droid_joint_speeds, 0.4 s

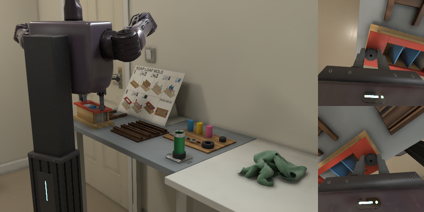R joints 106 -10 -116 93 -60 14 -112, 371 107 110, 0 0 -100, -81 -58 0, 29. L joints 99 57 -113 100 -74 2 115, 471 303 110, 0 -1 -100, -30 -96 1, 29. Torso joints 814. Base. Camera -1074 -900 570, 87 41 -25, 43 -90 0

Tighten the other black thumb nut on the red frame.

[-0.30, 0.11, 0.27, -0.08, -0.36, -0.26, 1.92, 1.00, 0.14, -0.05, -0.20, 0.00, 0.09, 0.06, -2.09, 1.00, 0.003, 0.000, 0.000, 0.000]
